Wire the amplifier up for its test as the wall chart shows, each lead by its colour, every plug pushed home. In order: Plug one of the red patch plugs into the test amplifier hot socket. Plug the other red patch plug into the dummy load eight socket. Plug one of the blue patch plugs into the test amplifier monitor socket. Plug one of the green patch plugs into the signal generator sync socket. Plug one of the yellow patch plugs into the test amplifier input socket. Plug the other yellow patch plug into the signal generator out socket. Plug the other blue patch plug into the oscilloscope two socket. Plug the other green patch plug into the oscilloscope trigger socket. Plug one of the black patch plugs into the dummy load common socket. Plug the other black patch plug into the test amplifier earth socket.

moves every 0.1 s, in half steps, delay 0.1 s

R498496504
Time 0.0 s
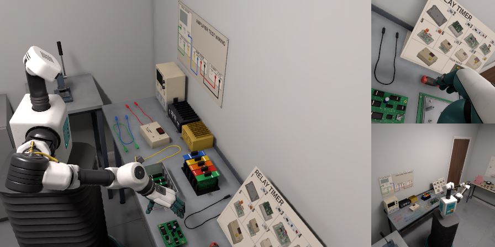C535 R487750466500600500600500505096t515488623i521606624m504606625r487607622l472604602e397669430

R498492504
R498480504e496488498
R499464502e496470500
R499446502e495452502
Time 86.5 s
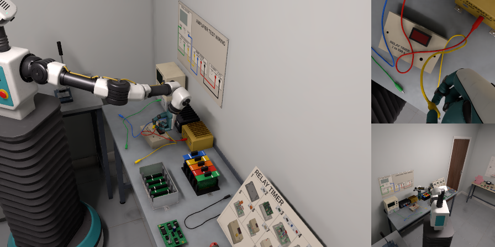C535 R467760608411541482537590522001t517535606i519558607m506544566r490542559l479540553e432692577

R483444541541464509500
R483448541542460505500
R485454539538460501500
R489462539536460494500
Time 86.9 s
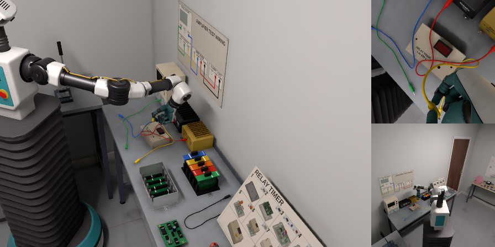C535 R466753614412541475527585545001t517535606i519558607m506544566r490542559l479541553e433692578

R491468543533460488500
R495474548531458484500
R494482554528458478500
R494492558526458476500
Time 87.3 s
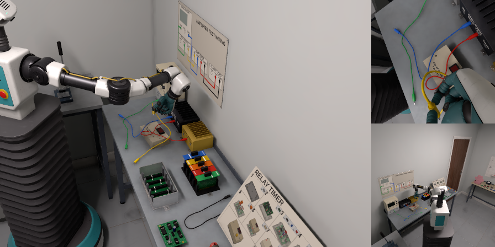C535 R466747621423552463515571569001t517535606i519558607m506544566r490542559l479541553e433693580

R494502558524458474500
R494508560524460472500
R494518562522462469500
R496526564520462465500
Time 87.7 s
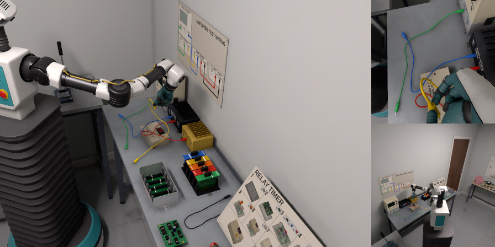C535 R467748633449572454502555584001t517535606i519558607m506544566r490542559l479541553e433697582

R495536566520462465500
R495542568521462463500
R495546566521462463500
R496548562521466463500
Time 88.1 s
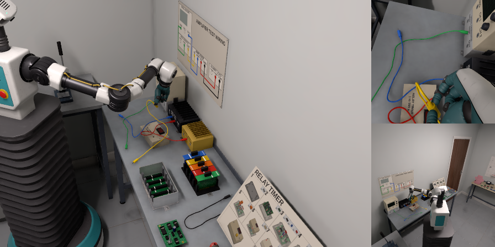C535 R468755646479587455491544589001t517535606i519558607m506544566r490542559l479540553e431706585

R498554562521466461500t500504498i500496498m500500499r500501499l500501499
R498560564521466459500t500503499
R498562564519468459500t501504498
R498564564519470459500t501505498i501495498m500500499r500500499l500500499
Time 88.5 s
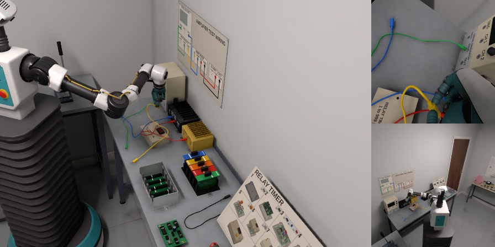C535 R469766659511593466479535591001t517535606i518558607m506544565r490542558l478541553e427717588

R496568564519470457500i501495497m500500498r500500498
R496576564517470455500t501506497i501494497
R496580564517472455500t501507497i501493497
R500578560515476459500m500501499r500501499l500501499
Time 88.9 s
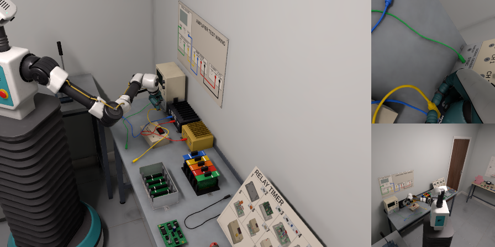C535 R470779672542589483470531590001t517535606i518558607m506544564r490542557l478541552e417733593

R511564549512482469500
R520548535507488480500
R525530522
R519518511
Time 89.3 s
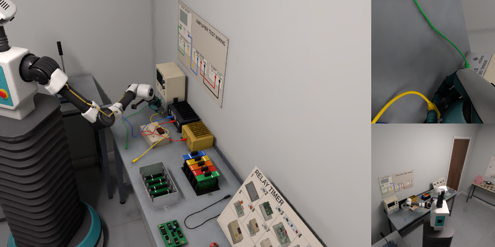C535 R473792682561579496465531588002t517535606i518558608m506545563r490543556l478542551e406744601

Rt501505497i501496497
Rt501503498i501497498m500499501r500500501l501499501
R498496500m500499502r500499501
Rt500503499r500499502l501499502
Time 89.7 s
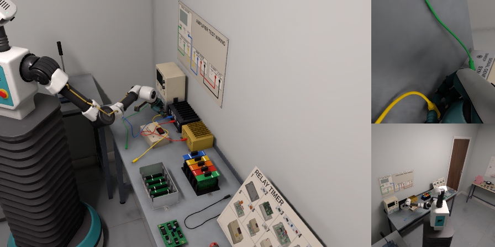C535 R476795684562578497465531588002t517535606i519558607m506545563r490543556l478542551e406745604

R498496500m500500502
hold
hold
R502494500500500498500
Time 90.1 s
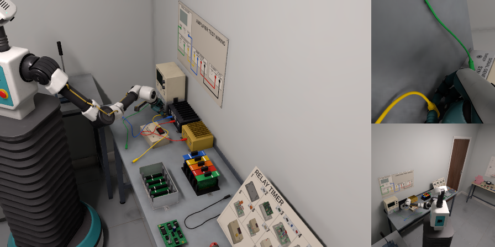C535 R476795684562578497465531588001t517535606i519558607m506544565r490542558l479541553e406745604

R506492502
R510492505
R512492507502498498500
R512494505
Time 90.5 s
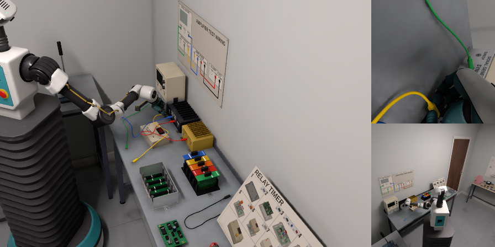C535 R477794685563578497465531588001t517535606i519558607m506545566r490542558l479541553e406744605

R510494505
R508496503
R506496504
R502496502
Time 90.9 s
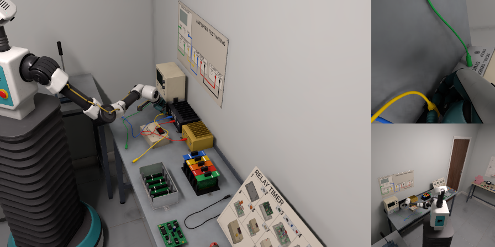C535 R480794686563578498464531588001t517535606i519558607m506545566r490542558l479541553e407743607

hold
hold
hold
hold
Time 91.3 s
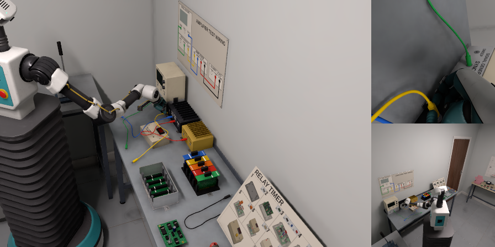C535 R480794686563577499464531588001t517535606i519558607m506545566r490542558l479541553e407743608

R500498500t501506498i501495498
R502498500t501507497i501494497m500500499
R504498502t501508496i501493496m500500498r499500499l500501499
R504496502t501509495i501491495r499501498
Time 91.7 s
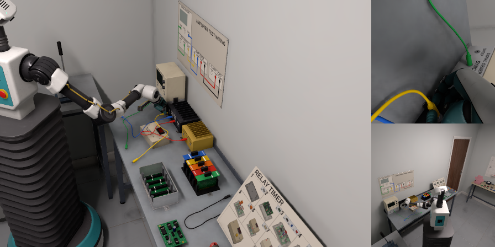C535 R480794686563577498464531588001t518535606i519558608m506545565r490542558l479541553e407743608

R506496504t501511494i502490494
R506496504t501512494i502488493m500500499l500500499
R508496505t501514493i502487492
R506496504t501515492i501486491
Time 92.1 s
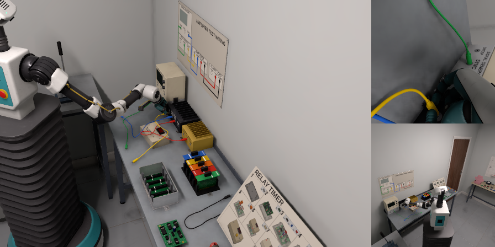C535 R481794686563578498464531588001t519535606i519558607m506545563r489543556l478542551e407743609

R508496503
R506496502t500516491
R504498502i501487492
hold
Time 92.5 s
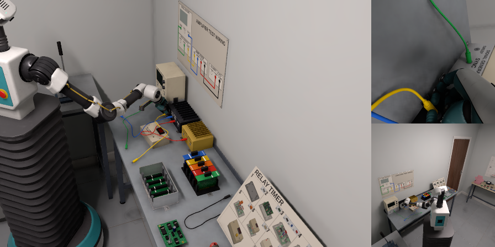C535 R482794687563577498464531588001t518535606i521558607m506545563r489543556l478542551e408742610

hold
hold
R506498502t502518489i503485491
R508498505t503523484i504481486
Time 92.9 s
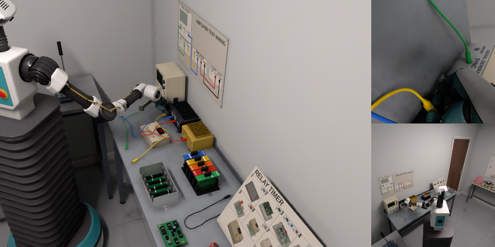C535 R482794687563577499464531588001t518535606i519557607m506545563r489543556l478542551e408742610

Rt503524484i505480486
R510498505t503524483i504479486
R512498505
R514498505t503525482
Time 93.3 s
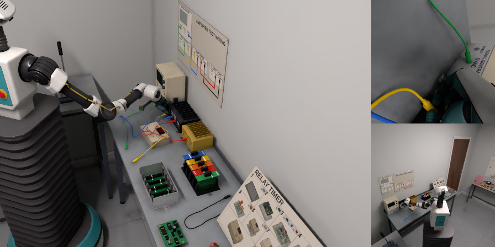C535 R482794687563577499465530588000t519535606i519557606m506545563r489543556l478542551e408742611

R512502503i504481487
hold
R512504503
R510504503500502500500t502522485i503487493
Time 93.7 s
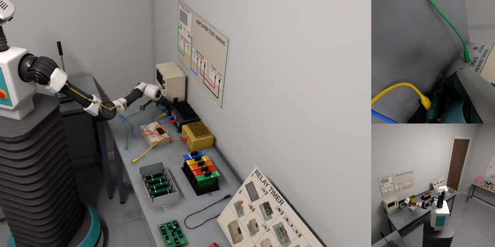C535 R483793687564577499464531588000t519539605i520550602m506545563r489543556l478542551e408741612

Rt501519488i502489495
Rt501516490i502491497
Rt500514492i501492498m500500501r501499501l501500501
R506502502t500512494i501494499m500500502
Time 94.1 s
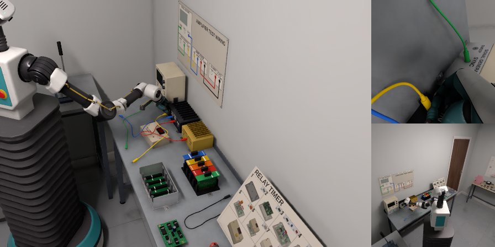C535 R483793687564577499464531588000t519539605i520550602m506545563r489543556l478542551e408741612

R500498498500502500500t499503499i499502502m500499505r501499504l501498503
R494496498t499494502i498511504m500499508r501497505l501498506
R492496495498500500500t499490501i498514504m500500505r500499507l500499504
R488498497i498514504m500500503r500499506l500499502
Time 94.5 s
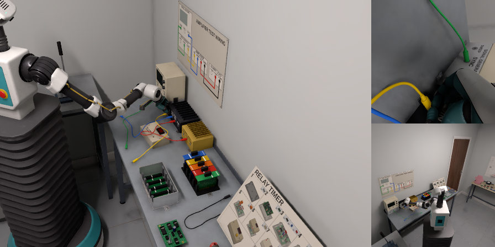C535 R483793687564577499464531588000t518537606i519555605m507543570r490540561l479540556e408742610

R486502495498502502500i498511503m500500502r500501505l500500502
R482502495i499503501m500500504r500500503
R484504493500504502500i500499500r500500501
R488506493500502502500l500500502
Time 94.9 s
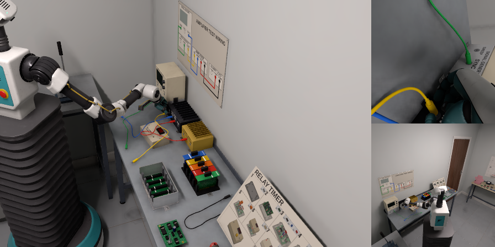C535 R481794686564577498465532588011t518530606i517567608m507543573r490540566l478540558e407743609

R494508496i500498500
R498506498
R498502500i500499500l501500500
hold
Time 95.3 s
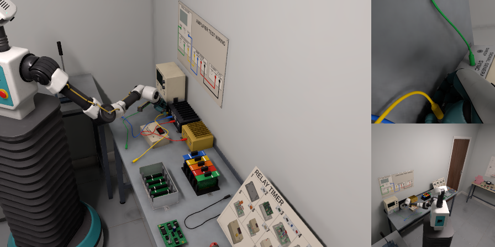C535 R480796685563578497465531588010t518529606i517565608m507544574r490540566l478539560e407743608

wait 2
R496494500
R496492502t500505500i501495500
hold
Ri501495500
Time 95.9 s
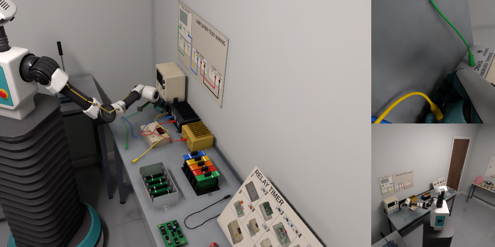C535 R480795686563578497465531588006t518532607i518562608m507544574r490540566l479539559e407743608

Ri501495500
Ri500495500
Rt500498499i500499499
Rt500501498i500497497m500500498r500500498l500500499
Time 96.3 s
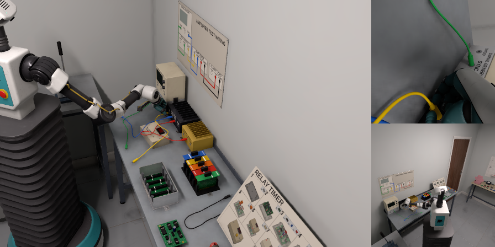C535 R480795686563578497465531588002t518533607i518558609m507544574r490540566l479539559e407743608

Rt501505497i501495496m500500497r500500497l500500497
Rt501506497m500500497r500500497
Rt501507498i501494498m500500497r500500497l501500497
Rm500500497r500500497
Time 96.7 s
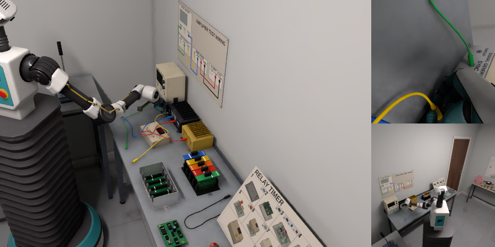C535 R480795686563578497465531588001t518534605i519557607m507544571r490540563l479540557e407743608

Rm500500497r500500497l501501498
Ri501493497m500500497r500500497l500500498
Rm500500497r500500497l500500498
hold
Rm500500497r500501498l500501498
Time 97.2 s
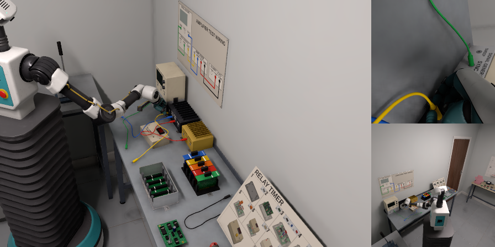C535 R480795686563578497465531588001t518534606i518557608m507544567r491540559l479540553e407743608

hold
hold
R496496498t501511495i502489494m500501499r499502499l500501499
R496494498t502516491i504485490
R498494498
